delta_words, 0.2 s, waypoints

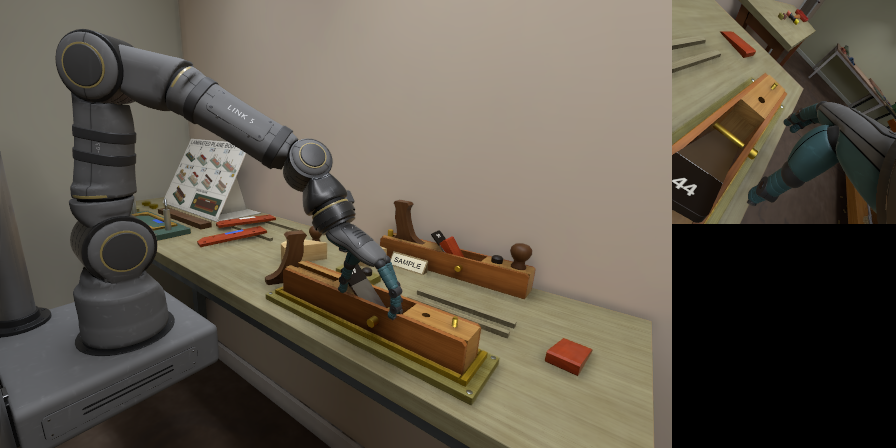R 54 245 475, 5 100 5, 73 0 -68, 81, tips 12 -10 103, 18 89 104, 3 89 105. Base. Camera 335, 1 27 96, 100 -3 0

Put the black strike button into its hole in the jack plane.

R right 1 up 2 away 3 ccw 1 close 6t500511501i500490501m500491500 B500500500
